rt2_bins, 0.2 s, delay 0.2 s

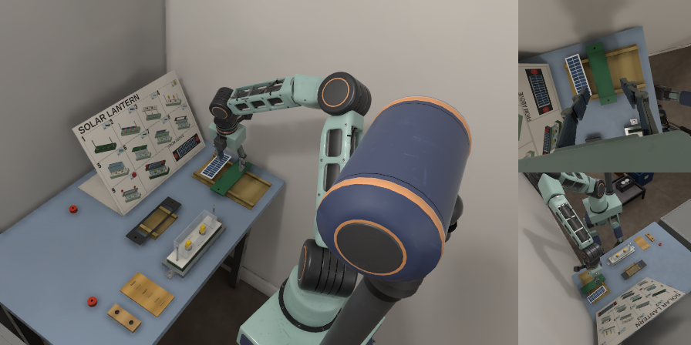R 529 -230 131, 6 -28 -96, -97 -23 1, 71. Base. Camera -92 490 1025, 41 -59 -70, -72 -68 15

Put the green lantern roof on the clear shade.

0 130 123 118 125 129 129 124 128 128 128
